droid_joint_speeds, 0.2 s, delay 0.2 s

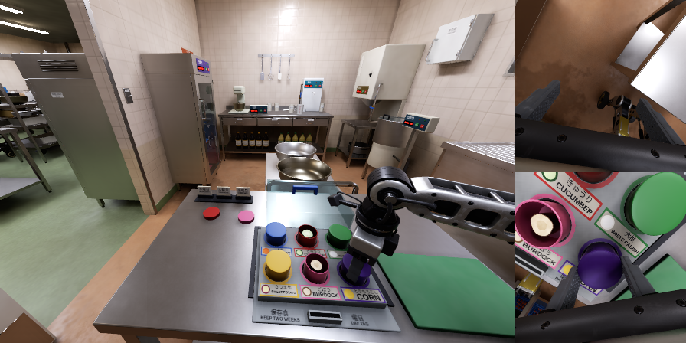R joints 82 64 -83 121 -93 91 11, 373 -252 61, 1 0 -100, 71 -70 1, 58. L joints 111 94 -79 118 -81 113 41, 306 429 219, 14 4 -99, 26 -96 -1, 110. Torso joints 375. Base. Camera 130 -5 429, 89 -6 -45, -7 -100 0

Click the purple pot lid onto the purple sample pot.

[0.08, -0.01, 0.06, 0.02, 0.09, 0.09, 0.03, 0.37, 0.01, 0.02, 0.00, 0.01, 0.00, 0.00, -0.01, 0.00, 0.000, 0.000, 0.000, 0.00]
